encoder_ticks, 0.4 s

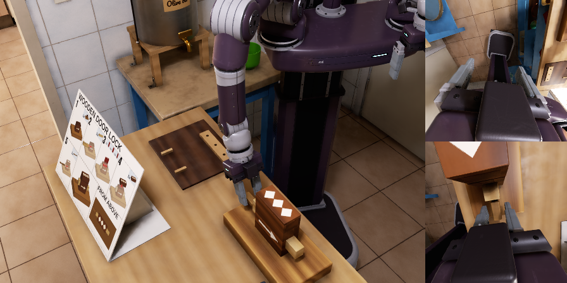R joints 37 50 35 99 128 22 172, 370 -338 99, 31 14 -94, 39 -92 -1, 38. L joints -22 -14 29 129 0 36 23, 268 103 374, 0 0 -100, 0 -100 0, 94. Torso joints 936. Base. Camera 1125 -514 1012, -73 8 -67, 15 99 -5
2469,2612,2447,3177,3499,2301,4006,38,1792,1889,2378,3517,2047,2457,2304,94,936,0,0,2048

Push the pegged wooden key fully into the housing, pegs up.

2495,2554,2440,3240,3470,2298,4009,38,1792,1889,2378,3517,2047,2456,2304,94,936,0,0,2048
